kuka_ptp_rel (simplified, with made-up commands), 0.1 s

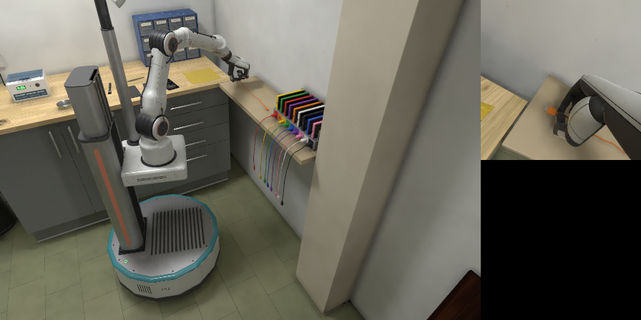R joints -50 19 93 -43 41 47, 541 499 927, 2 9 -100, 97 26 4, 0, tips 24 56 155, 26 75 157, 9 62 98, -14 58 88, -31 57 79. Torso joints 392. Base. Camera 241 -1273 1728, 13 78 -61, 98 -18 -1

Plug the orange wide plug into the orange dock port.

PTP_REL {A1 0.02, A2 -0.29, A3 -0.33, A4 0.08, A5 0.79, A6 -0.48}
